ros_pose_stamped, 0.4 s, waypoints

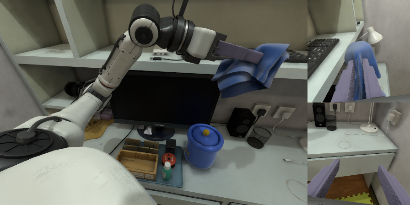R 419 -392 225, 84 34 -42, 38 -93 0, 81. L 508 159 542, 78 -58 -24, -60 -80 1, 17. Base. Head 50 34. Camera 127 68 618, 53 64 -56, 77 -64 0
right_pose: {position: {x: 0.4186, y: -0.3919, z: 0.2248}, orientation: {x: -0.827, y: -0.161, z: -0.529, w: 0.103}}
right_gripper: {position: 0.0809}
left_pose: {position: {x: 0.5076, y: 0.1587, z: 0.5420}, orientation: {x: 0.747, y: -0.245, z: 0.586, w: 0.197}}
left_gripper: {position: 0.0165}
base: {forward: 0.0000, left: 0.0000, turn_left: 0.000}
head: {pan: 0.872, tilt: 0.592}

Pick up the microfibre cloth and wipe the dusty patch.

right_pose: {position: {x: 0.4185, y: -0.3920, z: 0.2248}, orientation: {x: -0.827, y: -0.161, z: -0.529, w: 0.103}}
left_pose: {position: {x: 0.4379, y: 0.2353, z: 0.6030}, orientation: {x: 0.769, y: -0.213, z: 0.579, w: 0.168}}
left_gripper: {position: 0.0093}
